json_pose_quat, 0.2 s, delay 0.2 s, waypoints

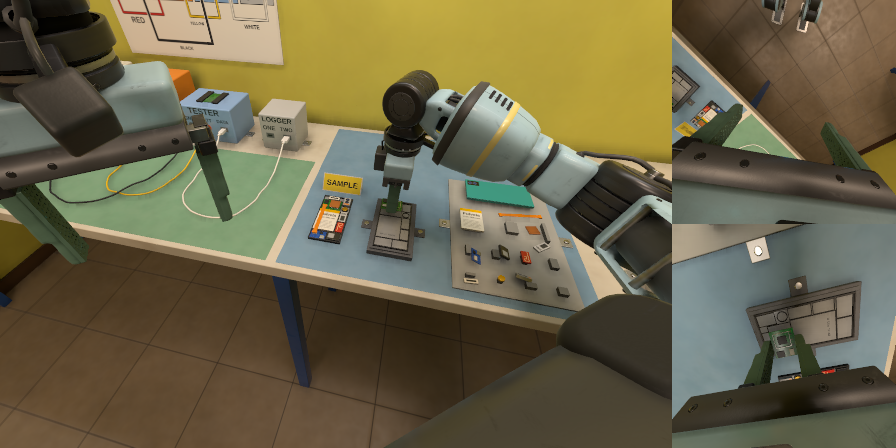R 574 -338 47, 0 0 -100, -79 62 0, 31. L 431 33 263, 0 0 -100, 0 100 0, 110. Base. Camera 192 -34 453, 64 -30 -71, -42 -91 0
{"right": {"position": [0.574, -0.338, 0.047], "rotation": [0.002, -0.436, 0.900, 0.001], "gripper": 0.031}, "left": {"position": [0.431, 0.033, 0.263], "rotation": [0.000, 0.000, 1.000, 0.000], "gripper": 0.110}, "base": [0.000, 0.000, 0.000]}

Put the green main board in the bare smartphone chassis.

{"right": {"position": [0.573, -0.339, 0.043], "rotation": [0.003, -0.435, 0.901, 0.002], "gripper": 0.027}}
